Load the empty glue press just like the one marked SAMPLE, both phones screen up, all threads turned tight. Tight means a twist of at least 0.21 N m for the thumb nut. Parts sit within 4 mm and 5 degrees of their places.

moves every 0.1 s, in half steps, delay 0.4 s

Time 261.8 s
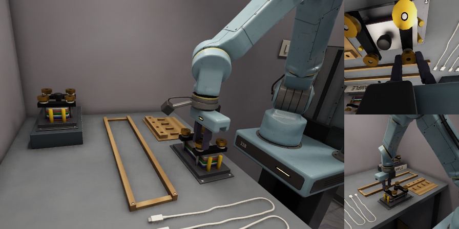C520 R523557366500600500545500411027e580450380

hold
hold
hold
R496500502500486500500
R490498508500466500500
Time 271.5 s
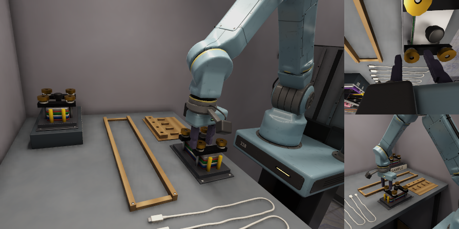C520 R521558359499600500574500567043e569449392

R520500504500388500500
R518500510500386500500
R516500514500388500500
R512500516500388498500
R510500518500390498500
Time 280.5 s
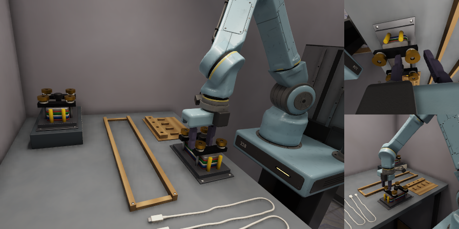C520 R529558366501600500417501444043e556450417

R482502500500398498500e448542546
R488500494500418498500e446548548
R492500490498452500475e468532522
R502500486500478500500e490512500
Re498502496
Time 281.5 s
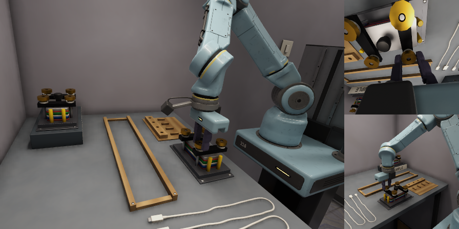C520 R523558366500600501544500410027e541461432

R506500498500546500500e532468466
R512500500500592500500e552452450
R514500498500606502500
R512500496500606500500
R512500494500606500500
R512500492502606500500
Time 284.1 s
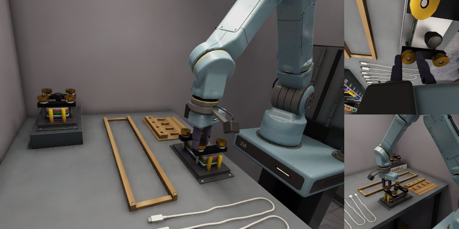C520 R522558361499600500578501562027e569448393

R504500508500572500500
R506500506500550500500
R506500504500534498500
R504500502500520498500
R504500500500510500500
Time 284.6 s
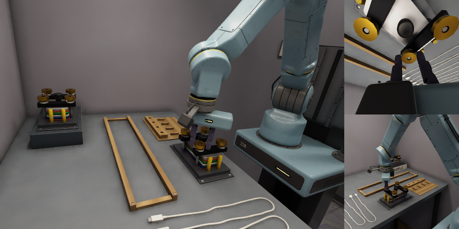C520 R521558364499600500596501472029e574449387

hold
hold
R502500500500500498514
hold
R504500500500498500500
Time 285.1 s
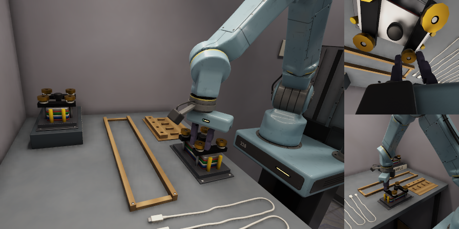C520 R522558364499600500586501450028e576449385

hold
R502500500
R496496502
R492484504
R492454504
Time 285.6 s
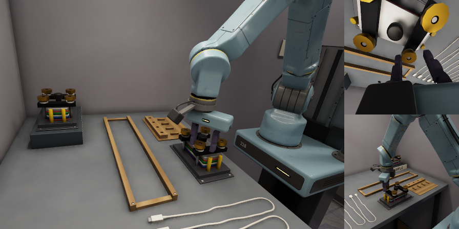C520 R522558365499600500586501449042e576449385

R508432508500488500507
R548442524500452500500
R578460543500420500513
R588468551500408498500
R590468551502406498507
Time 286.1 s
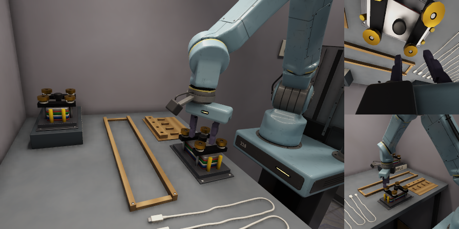C520 R521549365500600500588500453043e579446389

R592468551502404500500
R592468551500404500507
R592468549500404498500
R584472545502412498503
R568478537502430498500
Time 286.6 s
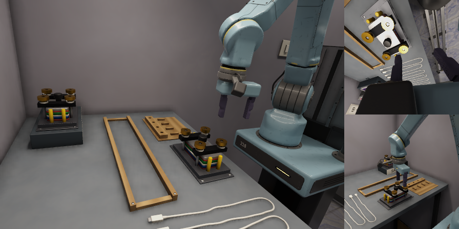C520 R542540377499600500597501525063e592436407

R544484526500452498500
R520492512500476500500
hold
R500502498
hold
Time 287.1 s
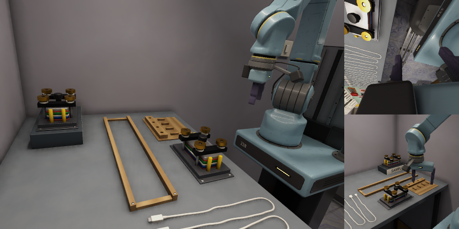C520 R563532389500600500552500585072e611431429

hold
hold
hold
hold
hold
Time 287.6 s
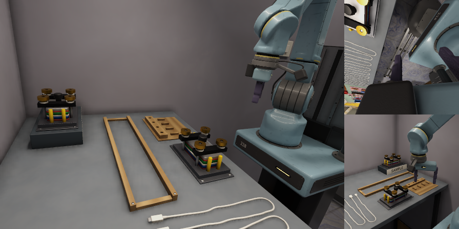C520 R564532390499600500547500589072e614431432

hold
hold
hold
hold
hold
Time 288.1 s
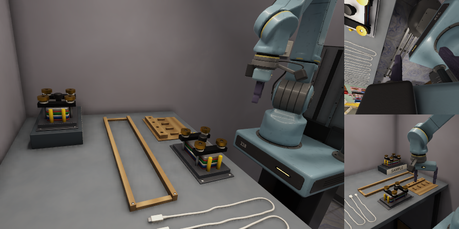C520 R564532390500600500547500588072e613431432

done
